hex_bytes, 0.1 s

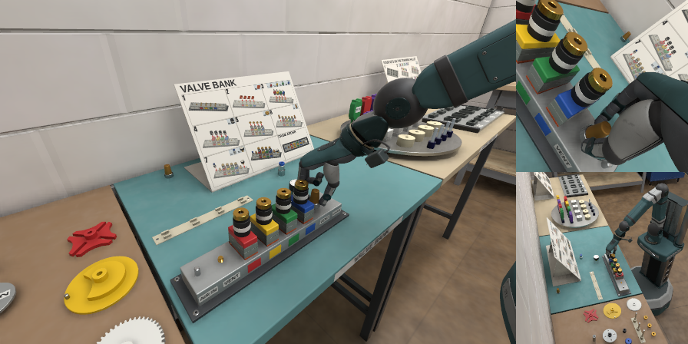R 117 296 433, 0 100 0, -85 0 53, 10, tips 16 29 125, 15 65 125, 7 45 69. Base. Camera 360, -1 47 88, 100 2 0

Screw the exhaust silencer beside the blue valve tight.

800800800800800800E1A7B381980C83F7EA80C800800800800800800
